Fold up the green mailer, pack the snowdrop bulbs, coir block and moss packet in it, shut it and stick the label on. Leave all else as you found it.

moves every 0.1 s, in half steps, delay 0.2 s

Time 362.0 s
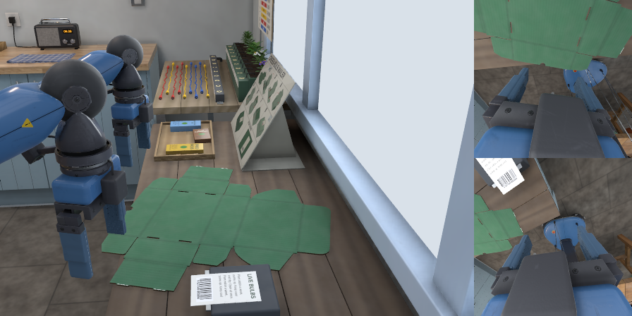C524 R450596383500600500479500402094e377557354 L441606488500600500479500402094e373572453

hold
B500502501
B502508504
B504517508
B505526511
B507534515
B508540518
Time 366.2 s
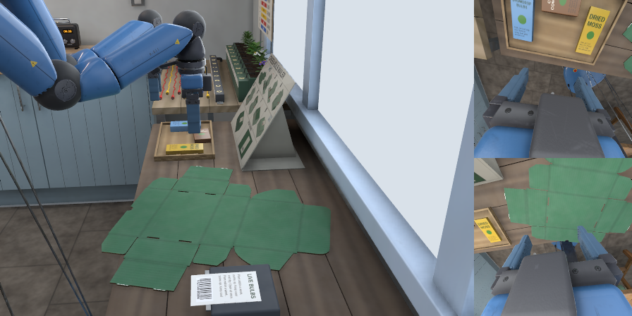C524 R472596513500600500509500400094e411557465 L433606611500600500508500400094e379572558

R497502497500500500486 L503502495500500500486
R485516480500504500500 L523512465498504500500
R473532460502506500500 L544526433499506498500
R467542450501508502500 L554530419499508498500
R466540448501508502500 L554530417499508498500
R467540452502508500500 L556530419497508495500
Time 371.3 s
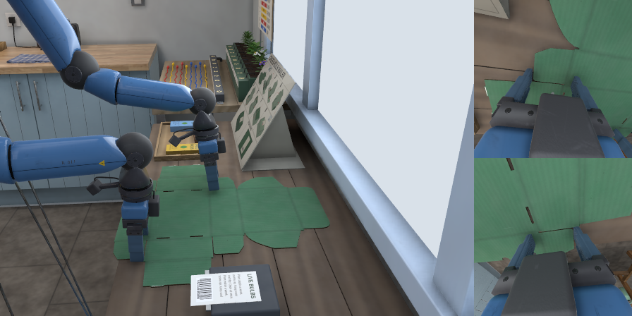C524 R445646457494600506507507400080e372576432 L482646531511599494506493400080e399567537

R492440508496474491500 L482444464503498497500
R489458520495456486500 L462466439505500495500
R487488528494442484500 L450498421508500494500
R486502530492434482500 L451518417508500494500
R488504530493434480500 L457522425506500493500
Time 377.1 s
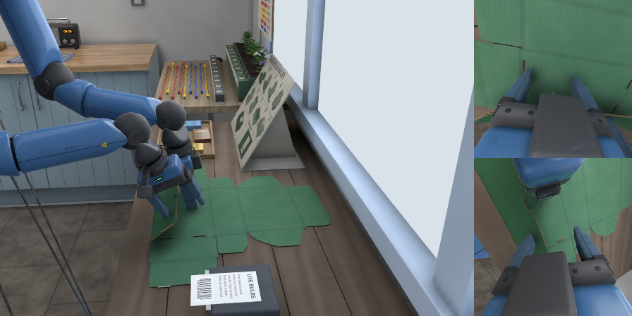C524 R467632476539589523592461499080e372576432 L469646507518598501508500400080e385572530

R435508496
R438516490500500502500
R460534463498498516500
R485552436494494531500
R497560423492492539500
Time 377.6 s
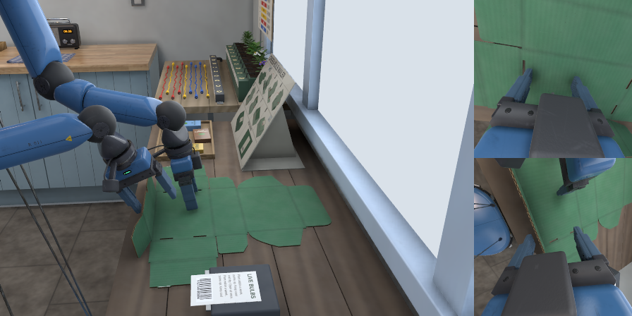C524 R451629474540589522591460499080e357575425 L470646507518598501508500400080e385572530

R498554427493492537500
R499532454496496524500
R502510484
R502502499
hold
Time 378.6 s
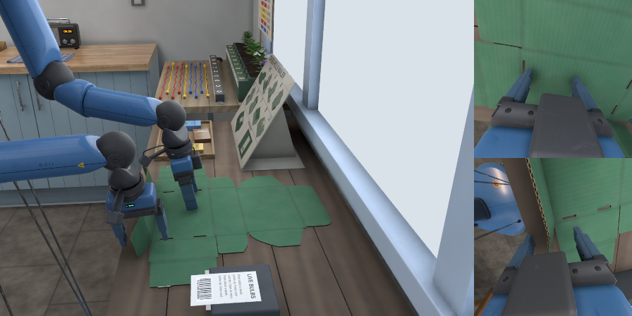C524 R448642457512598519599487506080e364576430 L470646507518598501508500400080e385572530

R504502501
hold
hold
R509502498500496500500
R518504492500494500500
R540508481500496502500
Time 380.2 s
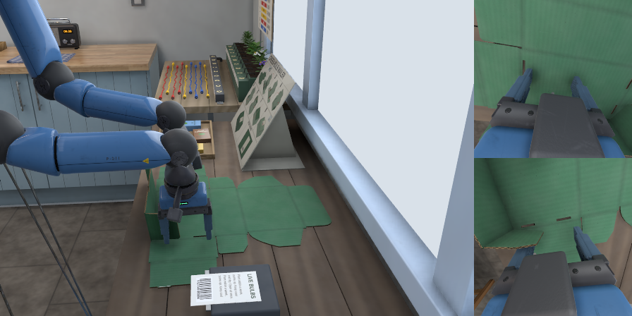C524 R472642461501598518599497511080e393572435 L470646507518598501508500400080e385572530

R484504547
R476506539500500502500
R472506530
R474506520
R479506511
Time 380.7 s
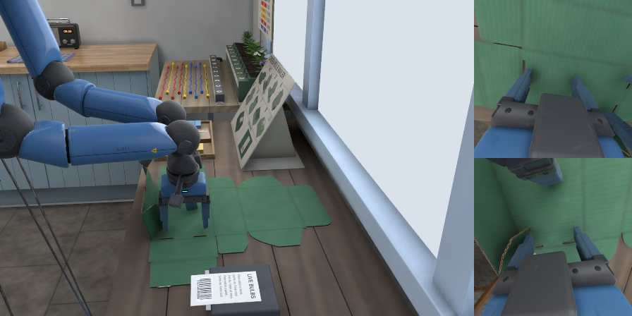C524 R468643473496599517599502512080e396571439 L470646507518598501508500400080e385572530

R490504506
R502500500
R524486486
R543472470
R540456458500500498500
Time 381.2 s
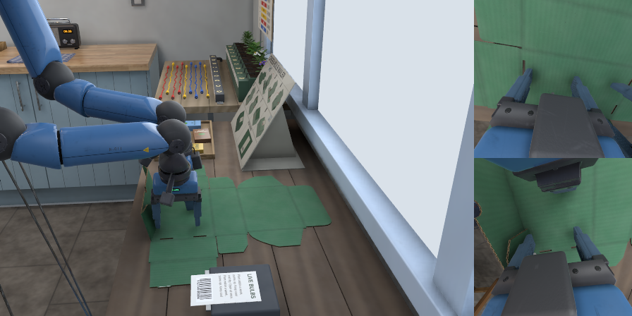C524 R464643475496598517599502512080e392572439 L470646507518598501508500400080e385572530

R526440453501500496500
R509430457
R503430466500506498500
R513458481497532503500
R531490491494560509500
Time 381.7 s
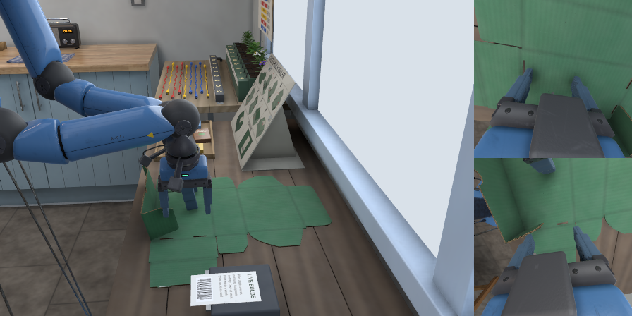C524 R471627464499598518599499511080e394572437 L470646507518598501508500400080e385572530

R540504496493572511500
R542504496496574509500
R541504494496574509500
R539504493494574509500
R539504493494574509500
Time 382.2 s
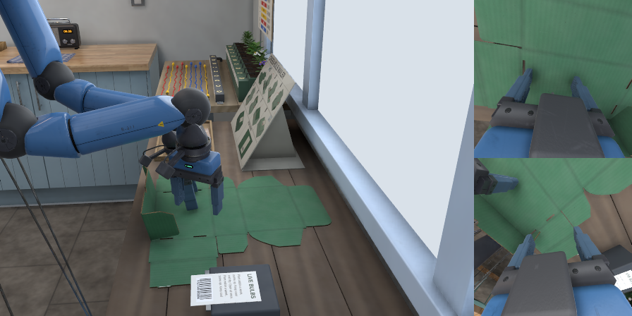C524 R479624461501599513589505454080e399570437 L470646507518598501508500400080e385572530

R539506493494574509500
R540512496496576509500
R540520496496572509500
R534544496496554507500
R527568499497532503500
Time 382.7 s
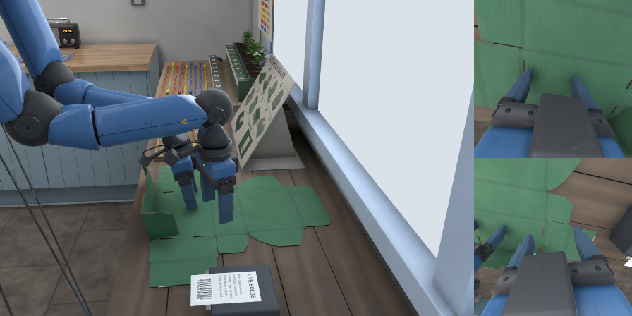C524 R489626460500600507537507407080e410566439 L470646507518598501508500400080e385572530

R518580501498514501500
R514574502500504500500
R508546502
hold
hold
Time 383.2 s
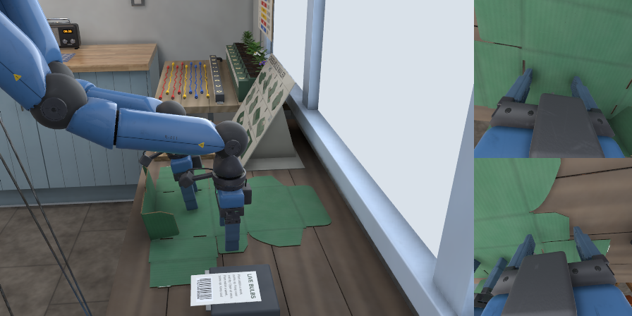C524 R494643459498600505515506401080e421559441 L470646507518598501508500400080e385572530

hold
hold
R504504499
R504508501
R503516503
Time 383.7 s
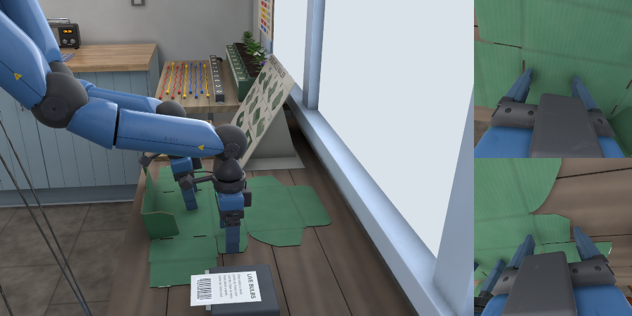C524 R494644459499600506516506401080e421558441 L470646507518598501508500400080e385572530

R503518505
R505514505
R504508509
R503504513
R501504511
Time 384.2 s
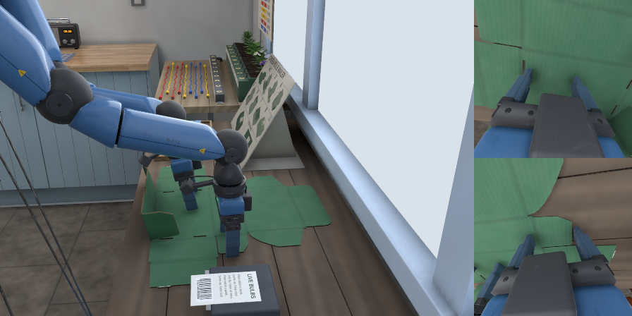C524 R494646460499600505515506401080e423557442 L470646507518598501508500400080e385572530

R502504509
R502504507503500497500
R502500507503498488500
R500498506504498483500
R500498508505500481500
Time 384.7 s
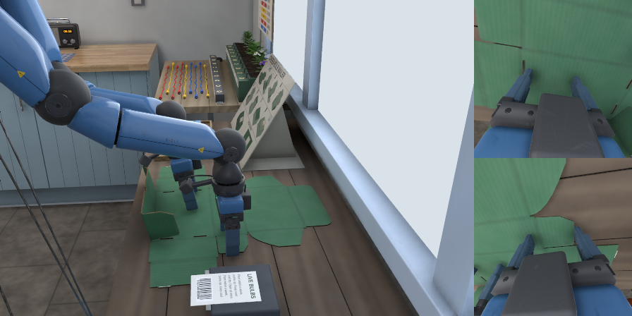C524 R494647461502600505515505401081e422557443 L470646507518598501508500400080e385572530

R502500509504504483500
R506500510505514489500
R506496510507514498500
R503488511514506502500
R499478512520500501500
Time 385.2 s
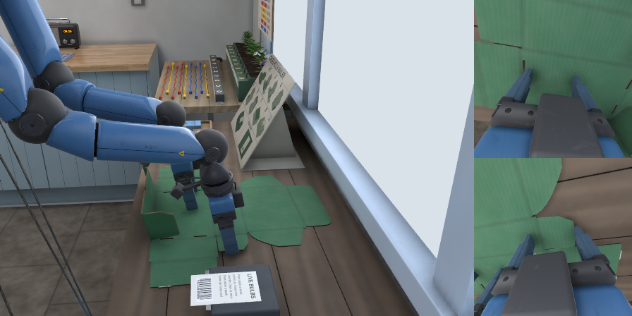C524 R495646461517598507510505401082e411565441 L470646507518598502508500400080e385572530

R498470514527496499500
R497466518530494497500
R496464524530492495500
R494464531531490493500
R495466534531490493500
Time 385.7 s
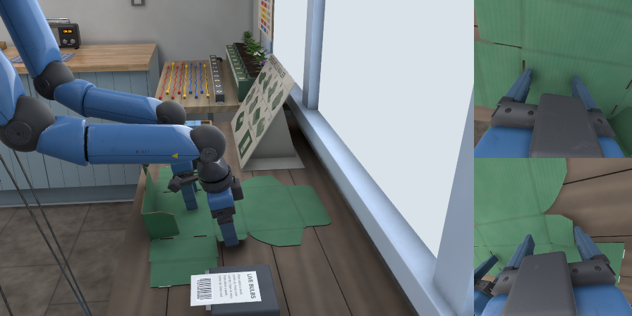C524 R494637463518595526512524404081e407567437 L470646507518598502508500400080e385572530

R496472538528490497500
R501480546525490500500
R502490550524490502500
R500498549524492502500
R496508547520494503500
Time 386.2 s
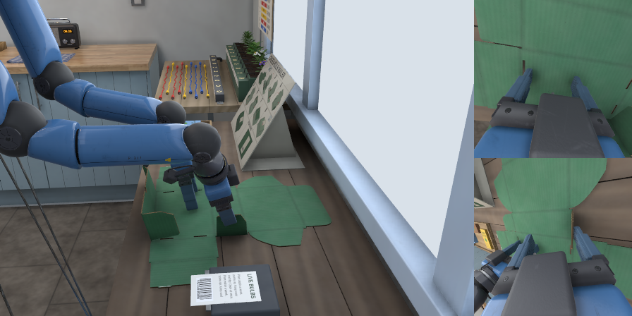C524 R492630474517584551522547414080e404569435 L470646507518598501508500400080e385572530

R497518545512496503500
R498524539
R501526529
R501526519
R501522513
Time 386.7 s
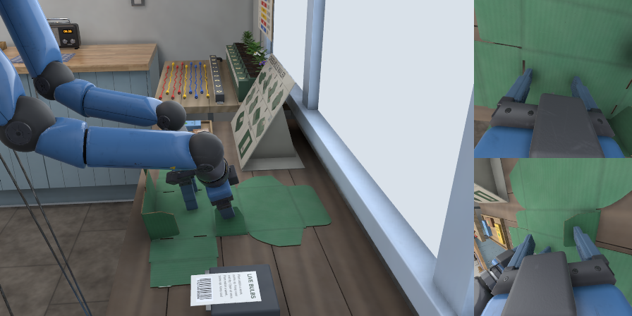C524 R491633485514578561524557421080e407567437 L470646507518598501508500400080e385572530

R502516509
R503510505
R504496499496502499500
R505480495490504499500
R505466487484504498500
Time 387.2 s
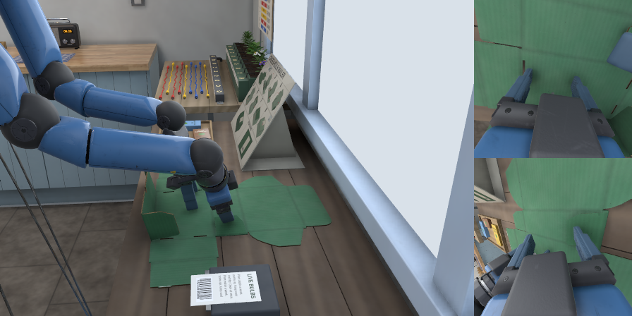C524 R490637488514578560524557421080e408566438 L470646507518598501508500400080e385572530

R508458477478506498500
R510454469474506497500
R510452469474506497500
R508464477480506499500
R507486489
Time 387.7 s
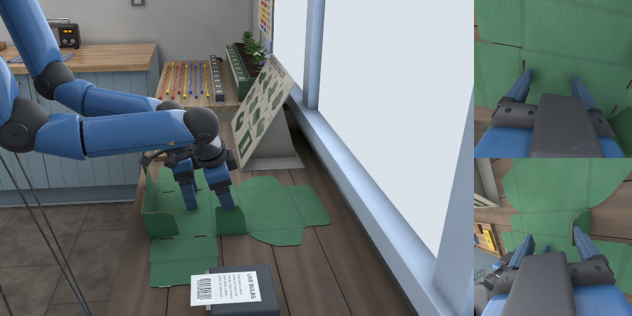C524 R492625482519588544521540411080e404568439 L470646507518598501508500400080e385572530

hold
hold
hold
R500502502498500501500 L499478504502514500500
R493502502494502500500 L499434506502530499500
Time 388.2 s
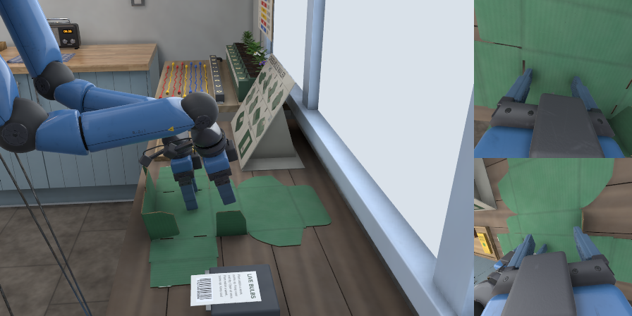C524 R492622480520590538519534408080e403569439 L470646507518598501508500400080e385572530

R484502504491502502500 L503402505501536496500
R476502504489502503500 L496402507503538497500
R467502506485502502500 L482424514505546497500
R461504507481504501500 L465452522505558497500
R455508507477506502500 L455478530505564497500
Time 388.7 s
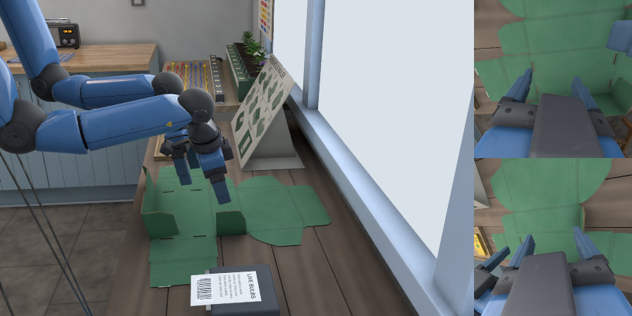C524 R489623480519593530517527405080e401569440 L469627509520598498479503402080e381573532

R454512511474506504500 L450494535505566497500
R452520510474504504500 L450502535505566497500
R454530509476504504500 L450504533505566495500
R470552505485504502500 L448502532505566495500
R487570501493502502500 L446504532505564497500
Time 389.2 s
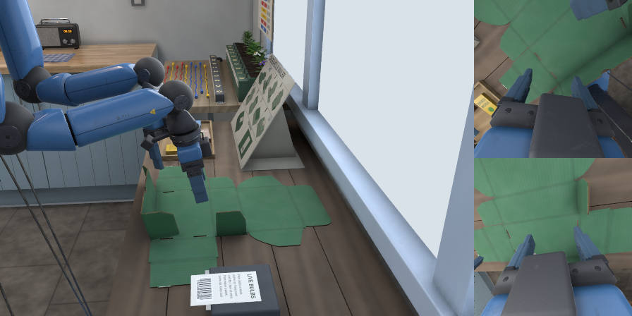C524 R476626483518598508513505401080e394571443 L456623517519598491427508432080e368576536

R496568499 L449514530505562497500
R500558500 L454528527505558497500
R500544502 L470548519505538497500
R500534502 L487564509502516499500
R500528500 L495572503500506500500
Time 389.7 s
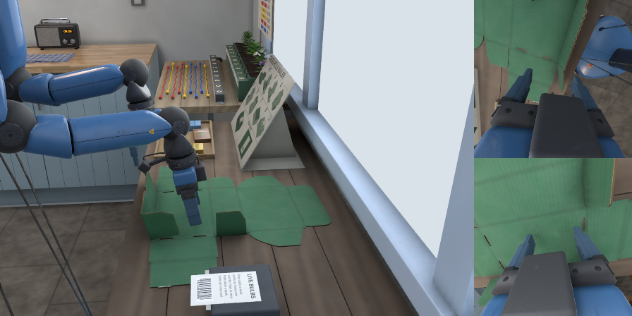C524 R473643483516599502511500401080e394571445 L443627525516598485402513482080e355576538

R500524500 L500566502
R500524500 L502540500
L504514499
hold
hold
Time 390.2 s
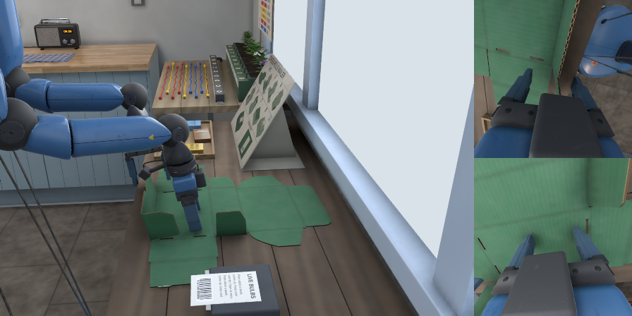C524 R473646483517598502511500401080e396570445 L441642526516598484402514487080e354576538

hold
hold
L506502501
L508502502
hold
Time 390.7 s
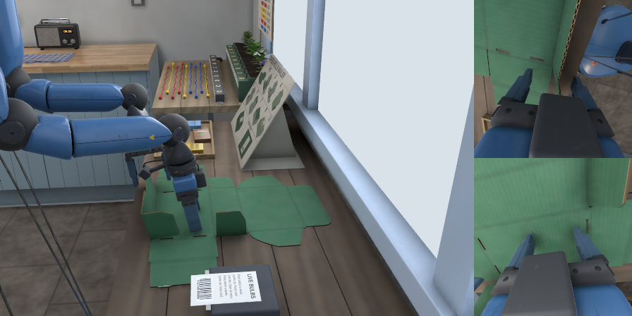C524 R473646483517599502511500401080e396570445 L441642526516598484402514487080e353576538

L506502501
hold
hold
L529504522500500502500
L554508541501500504500
L563504537500500508500
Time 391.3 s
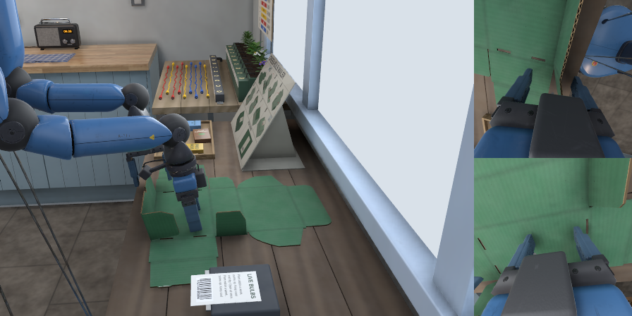C524 R473646483517599502511500401080e396570445 L442642526515598484402513487080e354576538

L559500521500500508500
L556498506500502508500
L553498495500502508500
L553496478499502506500
L548498465499500506500
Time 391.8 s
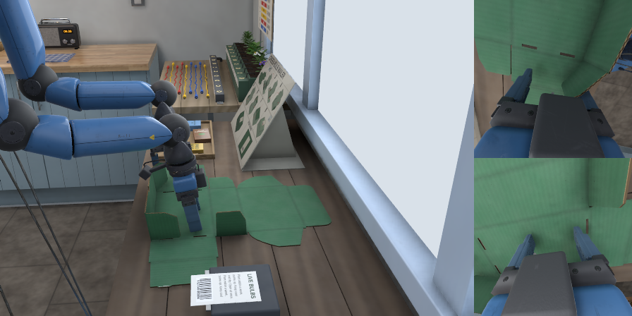C524 R473646483517599502511500401080e396571445 L457642532509598484401507488081e371575539

L537500454500500508500
L524502448500502508500
L507504448499502506500
L496506450499500506500
L486506457
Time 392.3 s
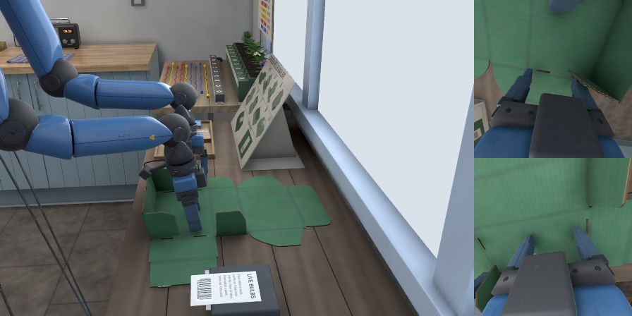C524 R473646483516599502511500401080e396570445 L466642521502599483401500489080e386572537

L480506466
L479508476
L483506485
L491504494
L504502501
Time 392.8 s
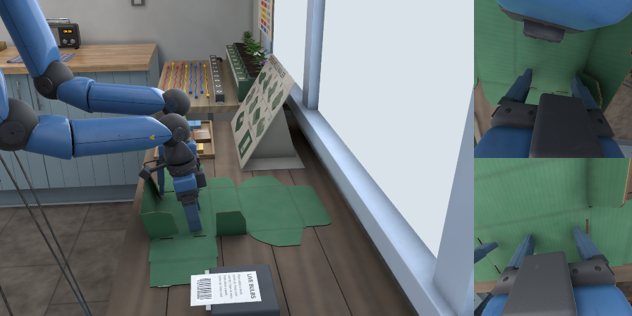C524 R473646483517599502511500401080e396570445 L460643512500599483401499489080e383573534

L522488520
L538472539
L531456549499500498500
L516442552499500496500
L499430545501498496500
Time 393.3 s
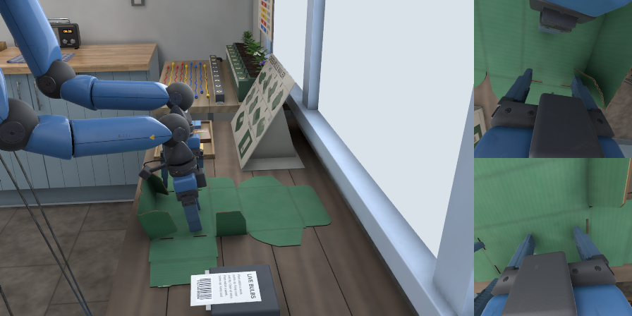C524 R473646483517599502511500401080e396570445 L464638516501598483401499489080e385572535

L495428534502494499500
L511458523503468505500
L531490516502440509500
L540506514503428511500
L542506515504426509500
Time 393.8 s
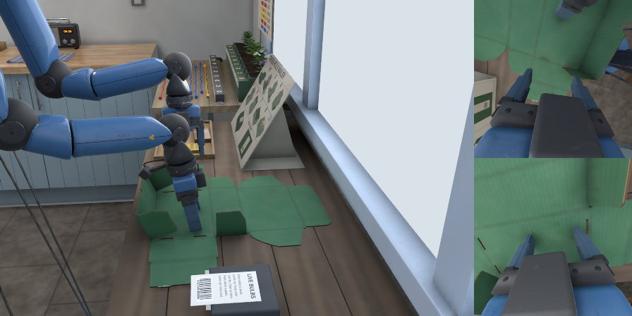C524 R473646483517599502511500401080e396570445 L465623526505599484404500472080e383573537

L540504514504426509500
L538504514501426511500
L538506514504426509500
L538506514504426509500
L540510514503426511500
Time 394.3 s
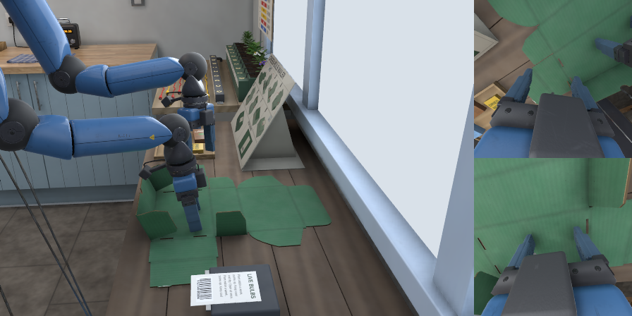C524 R473646483517599502511500401080e396570445 L474624530504599490445494416080e392570537

L540520514502428509500
L534546511502446507500
L527570509501466504500
L521580505
L516574504500496500500
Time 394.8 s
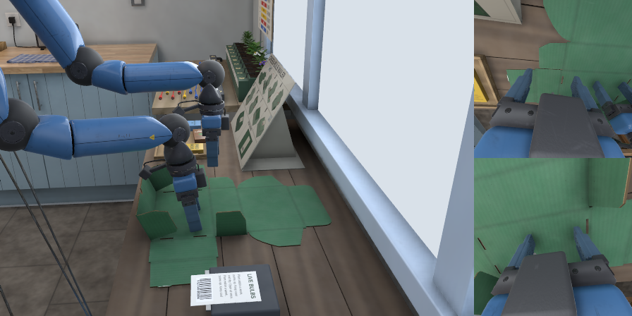C524 R473646483517599502511500401080e396571445 L483631533500600495503495400080e403565537

L508546502
hold
L504504499
hold
hold
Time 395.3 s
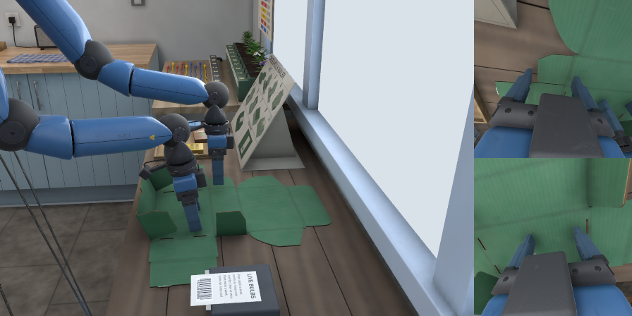C524 R473646483517599502511500401080e396570445 L485643533501600495507495400080e409561538

hold
hold
L504506501
L506506501
hold
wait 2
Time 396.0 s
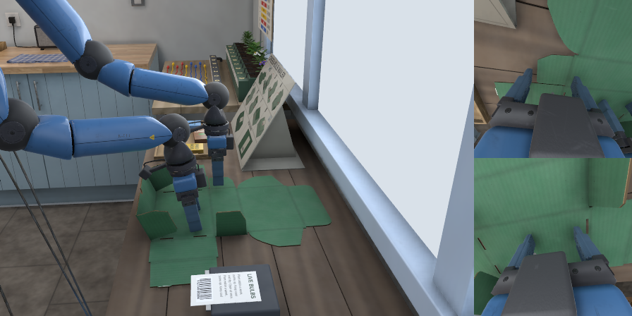C524 R473646483517599502511500401080e396571445 L485643533501600495507495400080e409561537

L504514499
L505522495
L506518493
L506510493
L506506493
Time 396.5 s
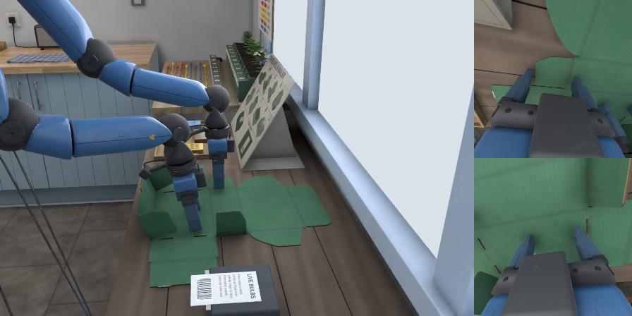C524 R473646483517599502511500401080e396571445 L486646533501600495507495400080e411560537

L504504491
L504504493
hold
L505500495500500494500
L503498495500500485500
